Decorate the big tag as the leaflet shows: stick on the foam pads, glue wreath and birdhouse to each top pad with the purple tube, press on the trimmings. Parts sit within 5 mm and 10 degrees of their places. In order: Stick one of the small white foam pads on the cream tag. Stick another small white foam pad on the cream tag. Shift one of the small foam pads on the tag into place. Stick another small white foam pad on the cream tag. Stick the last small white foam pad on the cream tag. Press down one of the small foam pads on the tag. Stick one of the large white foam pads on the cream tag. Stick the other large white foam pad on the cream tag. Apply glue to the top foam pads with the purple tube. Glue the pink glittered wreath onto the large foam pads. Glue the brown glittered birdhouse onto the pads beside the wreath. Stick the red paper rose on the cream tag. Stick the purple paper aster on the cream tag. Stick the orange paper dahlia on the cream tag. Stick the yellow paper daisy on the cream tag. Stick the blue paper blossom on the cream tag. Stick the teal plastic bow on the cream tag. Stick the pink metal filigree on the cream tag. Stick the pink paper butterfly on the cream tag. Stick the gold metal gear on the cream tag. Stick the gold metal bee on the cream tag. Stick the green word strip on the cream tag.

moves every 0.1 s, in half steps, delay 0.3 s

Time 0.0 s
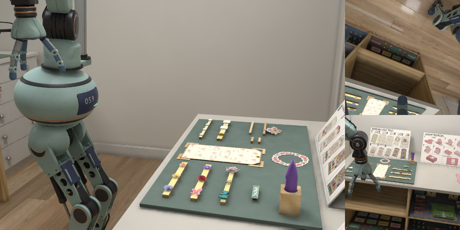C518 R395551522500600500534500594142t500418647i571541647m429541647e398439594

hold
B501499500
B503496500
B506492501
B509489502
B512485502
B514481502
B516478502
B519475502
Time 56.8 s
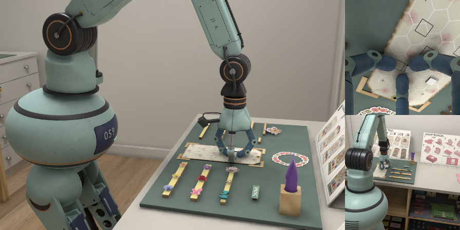C518 R539610491500600500527500596019t500482633i515509633m485509633e498472505

Ri501500499
hold
hold
hold
hold
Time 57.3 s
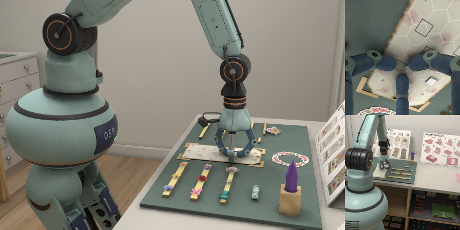C518 R539610491500600500527500596019t500482633i515509632m485509633e498472505

Ri500500501
hold
Ri499500501
hold
hold
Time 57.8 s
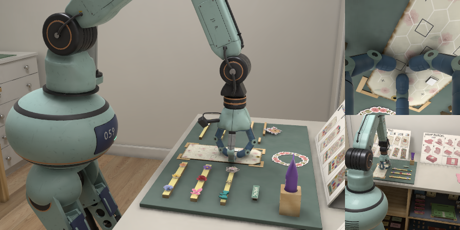C518 R538610491500600500527500596020t500482633i516509632m485509633e498472505

hold
R500500502
hold
hold
hold
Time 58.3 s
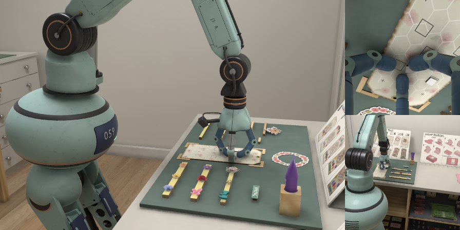C518 R538610491500600500527500596019t500482633i515509633m485509633e498472505

hold
hold
hold
hold
hold
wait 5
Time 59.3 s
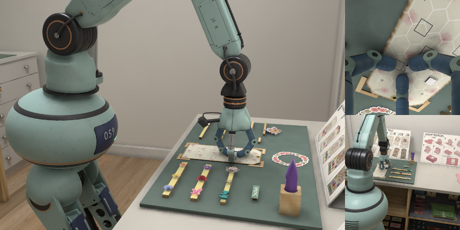C518 R539610492500600500527500596019t500482633i515509633m485509633e498472505

Ri500500499
hold
hold
Ri501500500
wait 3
Ri500500501
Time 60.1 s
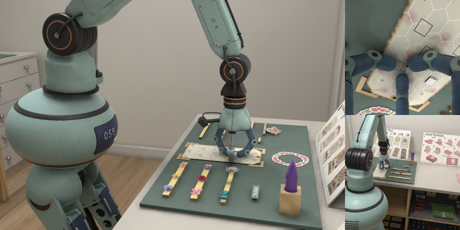C518 R539610492500600500527500596019t500482633i515509632m485509633e498472505

hold
hold
hold
hold
hold
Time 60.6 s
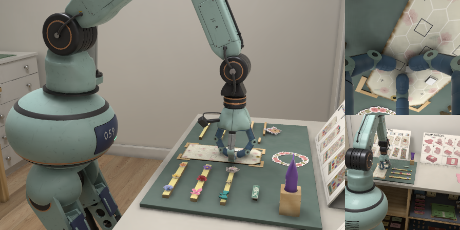C518 R539610492500600500527500596019t500482633i515509633m485509633e498472505

R499500494t500505500m504498500
R499498488
R496500482t500505500m504498500
R496500478t500504500m505497500
Rt500504500
R499500494t500505500m505497500
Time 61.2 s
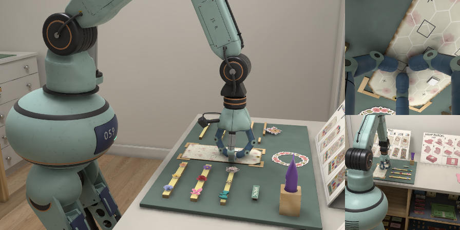C518 R538610490500600500527500596014t500487633i515509633m488507633e498472504

Rt500505500m505497500
Rt500505500m505497500
Rt500502498i495498498m503498497
Rt500503497i494497497m504497496
hold
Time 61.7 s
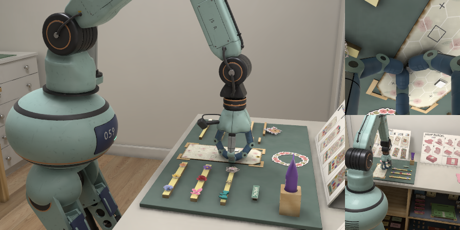C518 R538610487500600500527500596006t500493634i516509633m493504634e497472503

hold
Ri496498498
hold
hold
hold
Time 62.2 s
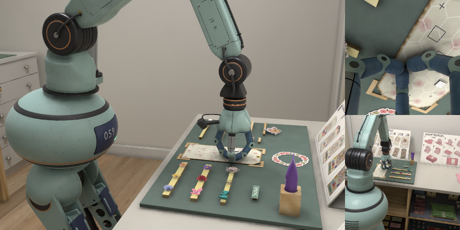C518 R538610487500600500527500596004t500493633i513507633m493504633e497472503

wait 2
Rt500502499i497499499m503498498
Rt500495499i501501499m498502498
Rt500488500i504503500m491505499
Rt500487500i505503500m489506500
Ri505503501
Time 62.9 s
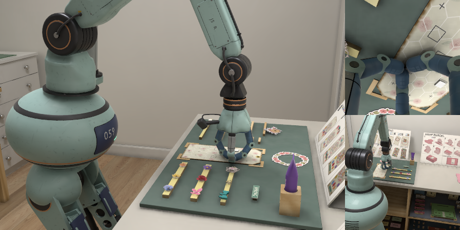C518 R538610487500600500527500596006t500490632i513507632m492505632e497472503

Ri504502501
Ri503502500
hold
hold
hold
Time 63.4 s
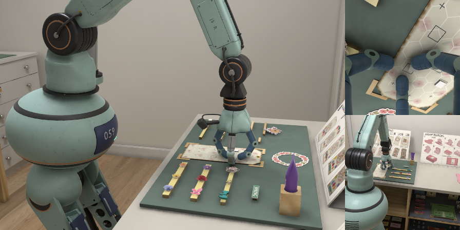C518 R538610487500600500527500596027t500479633i519511633m482510633e497472503

Ri499500500
hold
Ri499499500
Ri499499500
hold
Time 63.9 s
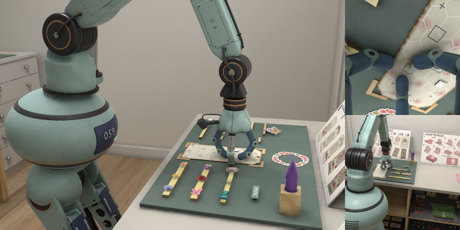C518 R538610487500600500527500596027t500479633i519512633m482510633e497472503

hold
hold
Rt500505500i496497500m505498500
hold
Rt500504500i496498500m505498500
Rt500504500i496498500m505497500
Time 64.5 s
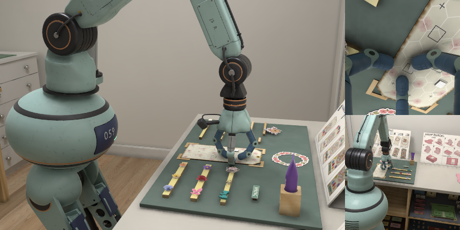C518 R538610487500600500527500596024t500480633i518510633m483510633e497472503

Rt500504500i496498500m504497500
Rt500504500i496498500m505497500
Rt500504500i495497500m501500500
Rt500505500i499500499m500501499
Rt500505500
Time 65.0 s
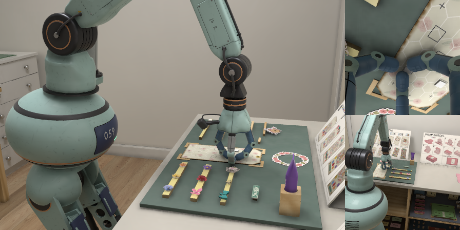C518 R538610487500600500527500596010t500488633i513507633m489506634e497472503

Rt500505500
Rt500500499i497499499m503499498
Rt500501498i494497497m506497496
Rt500503496i490495494m510495493
Rt500506495i488494492m513494491
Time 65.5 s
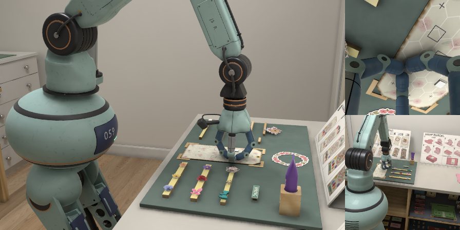C518 R538610487500600500527500596007t500493632i512506633m488507633e497472503

hold
hold
R500502500t500504497i491496494
R500506500t500503498i493498496m512496492
Rt500502499i494498497m511497493
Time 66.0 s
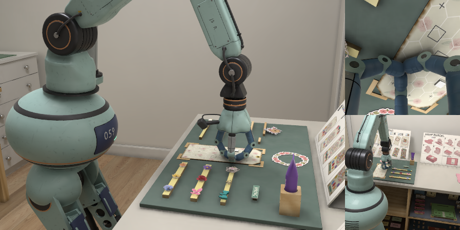C518 R538610487500600500527500596003t500495630i510504631m488504633e497472503

Ri493498497m512496492
Rt500503499i492497496m513496491
Rt500504498m513496490
hold
hold
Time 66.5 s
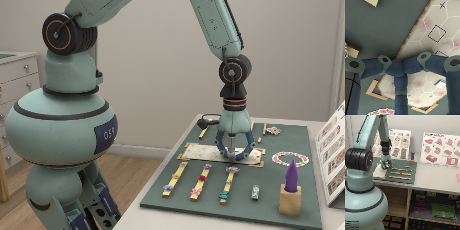C518 R538610487500600500527500596003t500495630i510504630m488504633e497472503

R500500500
hold
hold
hold
Rt500502499i495498498m509497494
Rt500501500i499500500m502499499
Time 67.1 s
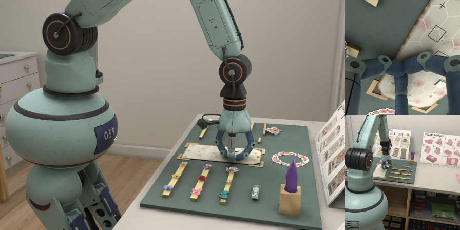C518 R538610487500600500527500596002t500495630i510504631m488505633e497472503

Rt500498500i501501500m498501500
Rt500496500i503502500m496502500
Rt500488501i507505500m493505499
Rt500486502i510507501m492506499
Rt500489502i506505502m495505500
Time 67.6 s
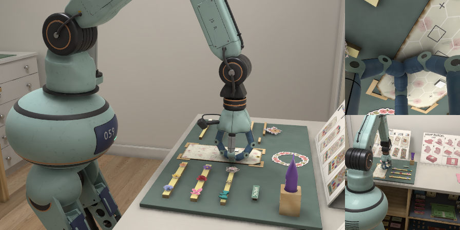C518 R538610487500600500527500596008t500492630i512505631m486506633e497472503

Rt500494501m499502500
hold
hold
hold
hold
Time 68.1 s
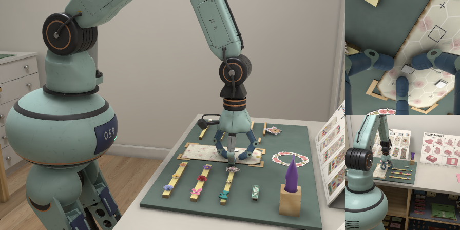C518 R538610487500600500527500596027t500479632i519511633m481511633e497472503

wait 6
R500498500
hold
hold
hold
R501502506
R501502512
R501500514
R503500514
R503500510
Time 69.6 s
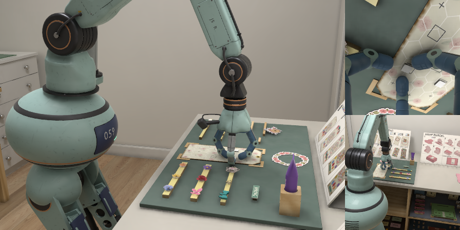C518 R538610489500600500527500596027t500479632i519511633m481511633e498472504

R503500508
hold
R500500502
R500500502
hold
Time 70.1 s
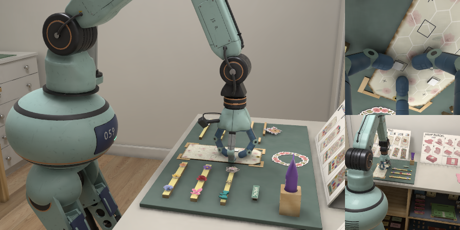C518 R539610491500600500527500596027t500479632i519511633m481511633e498472505

hold
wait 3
R500502502
hold
R500500502
R500500502
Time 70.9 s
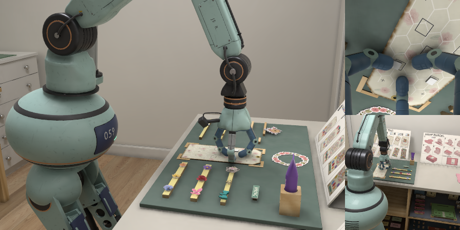C518 R539611492500600500527500596027t500479632i519511633m481511633e498472505

R500500502
R500500502
hold
hold
hold
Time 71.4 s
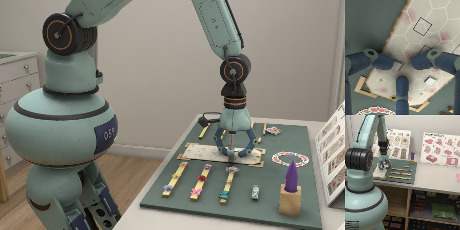C518 R539611492500600500527500596027t500479632i519511633m481511633e498472506

hold
R500498500t500505500i496498500m505498500
R500496498
R500494496i496498500m505498500
R499492494t500503500i496498500m504497500
R497494490t500503500i496498500m504497500
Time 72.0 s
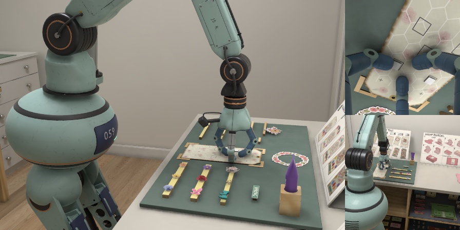C518 R539610492500600500527500596021t500482632i516509633m484509633e498472506

R497496488t500504500i496497500m504497500
Rt500504500i496497500m505497500
R500500498t500504500i496497500m505498500
Rt500504501i495498500m505497500
R500502500t500504501i495498500m505497500
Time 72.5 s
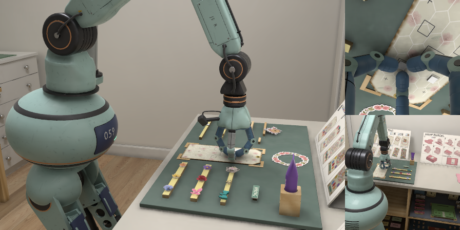C518 R538609490500600500527500596010t500487632i512506633m489506633e497471504

R500502500t500505500i495498500
R500502500t500501499i498499499m502499498
R500504500t500504497i495497496m505497496
R500506500m506497496
R500508500t500504498
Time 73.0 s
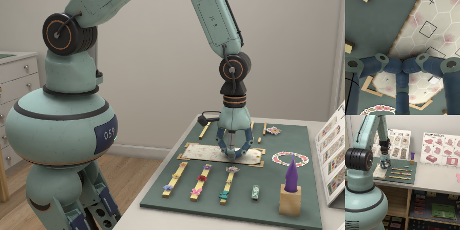C518 R538609490500600500527500596000t500492634i507504634m494503634e497471504

R500512500i495498497
R500512500
hold
Rt500503499
Rt500502499m505498498
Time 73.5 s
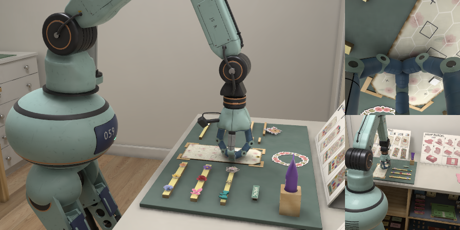C518 R538610490500600500527500596000t500492632i507503633m494503633e497472504

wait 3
Rm504499498
hold
Rt500502499
hold
Rt500501499
hold
Rm504500498
Ri495498498
R500504500t500498500i498500499m500502499
R500498500t500491500i505504500m494506500
R500496500t500488501i509506500m489508500
R500494500
hold
Rt500499500
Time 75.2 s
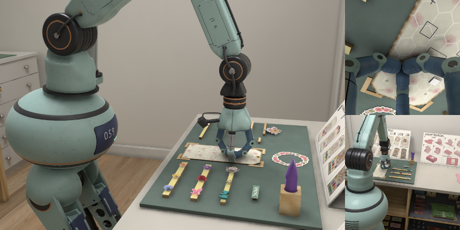C518 R538610490500600500527500596012t500484632i511506632m489508632e497471504

Rm499500500
R500502500t500501500
R500506502m500499500
R500506502t500501500m501499500
R500506504
hold
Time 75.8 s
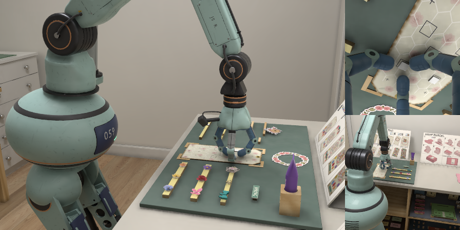C518 R538610490500600500527500596023t500480633i516509633m483511632e497471504

R500502502
hold
hold
hold
R500500504
R501500508
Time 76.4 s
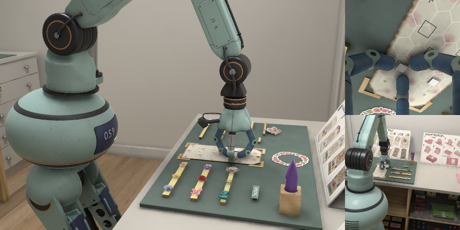C518 R538610491500600500527500596022t500481633i516509633m484510632e498472505

R503500508
R503500506
R500502504
R500502504
hold
R500500502
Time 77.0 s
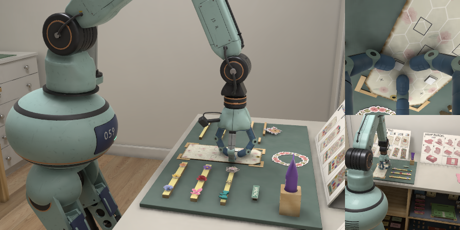C518 R539610492500600500527500596022t500481633i516509633m484510632e498472506

R500500502
hold
Rt500501499
hold
Rt500502499
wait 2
R500496498t500501500i496497500m504497500
R500490496t500500501
R500486502t500499500i496498500m504497500
R503486512i495498500m504498500
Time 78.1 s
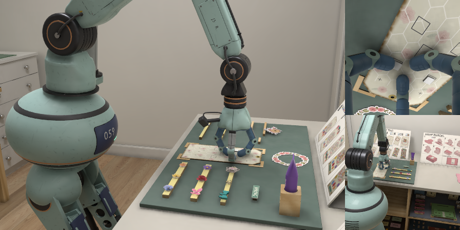C518 R539610492500600500527500596019t500481632i514508633m485508633e498472506

R509492529i495498500m504498500
R512498543i496497500m504498500
R512502541i496497500m504498500
R509504533i496497500m504498500
R506506521i496498500m504498500
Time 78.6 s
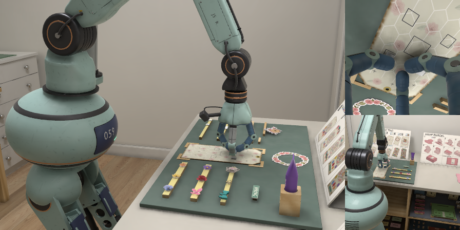C518 R540608498500600500527500596011t500480632i508505633m491505633e498470509

R503508512t500503500i498499499m502499499
R501510506t500506498i495498496m505498496
R500508502t500506500i497499499m504498499
R500510500t500505501
R500512498t500504501m503499500
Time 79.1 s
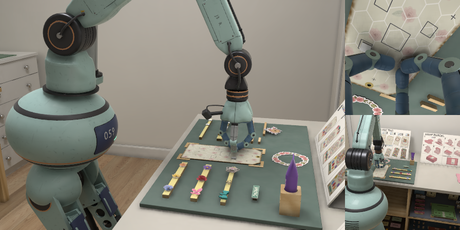C518 R542610503500600500527500596003t500484632i506502633m493503632e499471512

Rt500505500
Rt500505500
Rt500501500i499501500m501501500
Rt500503497i495499497m504499497
Rt500505496i492497495m508496495
R500510500t500507495i490496493m510495493
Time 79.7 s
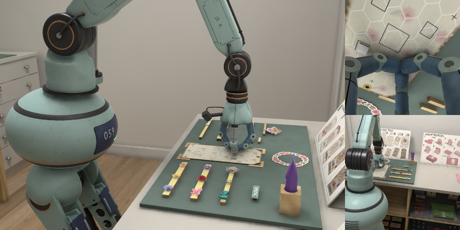C518 R542610503500600500527500596000t500489634i506502633m494503632e500472512

hold
Ri490496494m509496494
hold
Rt500506496
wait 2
R500502500t500505496i492497495m507497495
R500496500t500500498i499502498m500501498
R500494500t500493500i508507501m492506501
R500492500t500491502i510508502m489508502
Rt500493501i509506502m491506502
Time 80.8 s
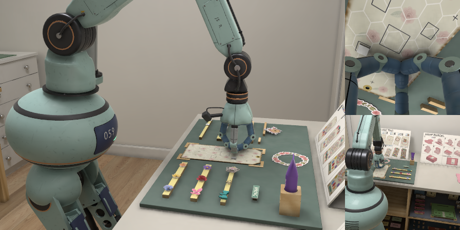C518 R542610503500600500527500596000t500490632i506501631m495502631e500472512

hold
R500502500
hold
R500504502
R500506504
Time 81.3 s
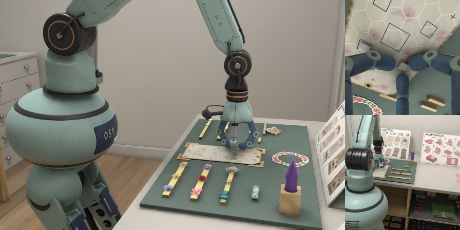C518 R542609503500600500527500596021t500481632i516509633m484509632e499471512

R502506504
R502504504
hold
R498502502
hold
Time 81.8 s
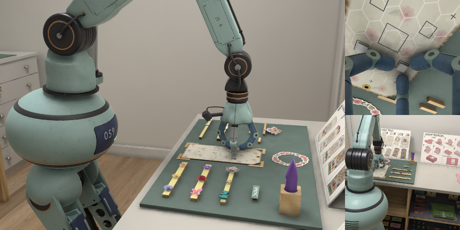C518 R542610504500600500527500596022t500481632i516509633m484509633e500472513

hold
hold
R502500502
R502500504
R503500506
R501500506
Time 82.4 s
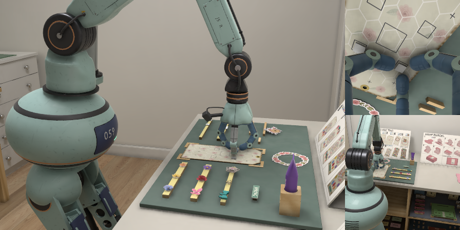C518 R542611505500600500527500596022t500481632i516509633m484509633e500472513

R500500504
R500500504
hold
hold
R500500502
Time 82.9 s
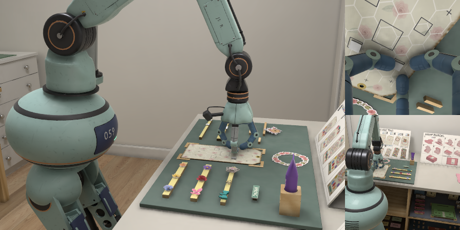C518 R543610506500600500527500596022t500481632i516509633m484509633e500472514

hold
hold
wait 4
R500496498t500505500i495497500m504498500
R500490496
R500490498t500505500i495497500m504497500
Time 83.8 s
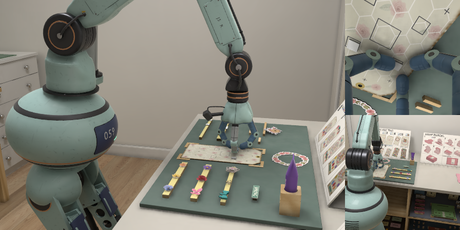C518 R543610506500600500527500596021t500481632i516509633m484509633e500472514

R502494502t500504500i495497499m504497500
R502498504t500504500i495497499m504497500
Rt500504500i495497500m505498500
Rt500504500i496498500m505498500
R500502500t500504500i496498500m505498500
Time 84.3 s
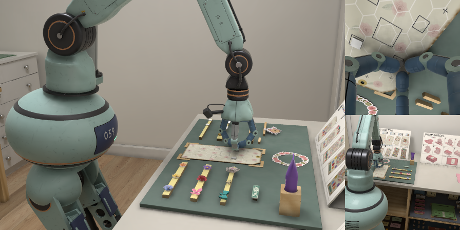C518 R543609506500600500527500596007t500488632i509505632m490506633e499471514

R500504500t500505501m504497500
R500504500t500501499i498499498m502499498
R500506500t500503497i495497496m505497496
R500508500t500503497
R500510500i494497497
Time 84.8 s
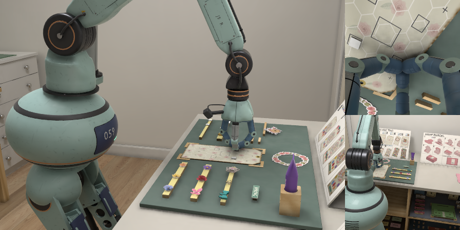C518 R543609506500600500527500596000t500493634i507504634m493504634e500471514

R500514500t500503499
Rt500505498i492496496m508496496
Rt500510494i486493490m514492490
Rt500514490i480490483m519489483
Rm519489484
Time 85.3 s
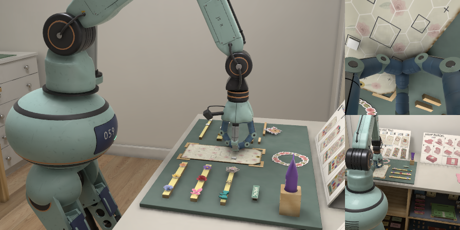C518 R543610506500600500527500596000t500493632i507503632m493503632e500472514

Ri481490485
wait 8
R498504498t500510493i484491487m515491487
R498496498t500502497i494497494m505497494
R498492496t500491500i506504499m494504499
R499490494t500488502i510506501m489506501
R497494492t500490502i509506501
R495498488
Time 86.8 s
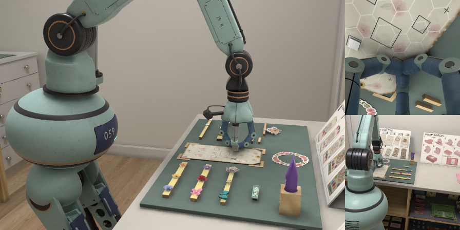C518 R543609506500600500527500596000t500492631i507503631m493504631e500471514

R494502484
R494504484
R497506490
R500508496
R500508500
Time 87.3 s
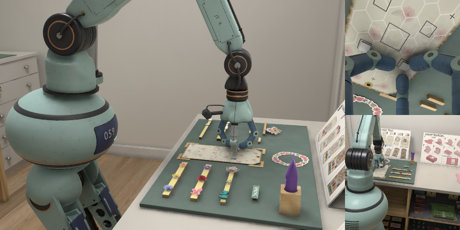C518 R542609502500600500527500596021t500482633i516509632m484509633e499471512

R500506500
hold
hold
hold
R498500500
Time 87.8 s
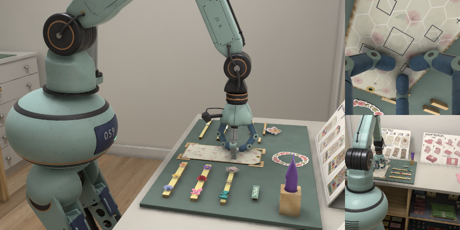C518 R542610502500600500527500596021t500482633i516509632m484509633e500472511

R496500500
R496500500
R496500500
hold
R496500500m501500499
hold
Rm502500499
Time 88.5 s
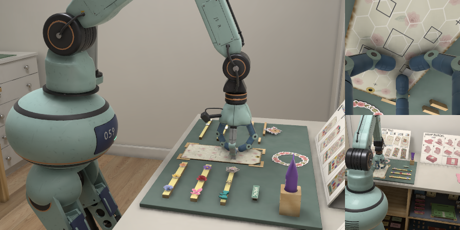C518 R541610502500600500527500596021t500482633i516509632m483509633e499472511

hold
R496502502m503500499
hold
R500500500m504500498
Rm505500498
Rm505500498
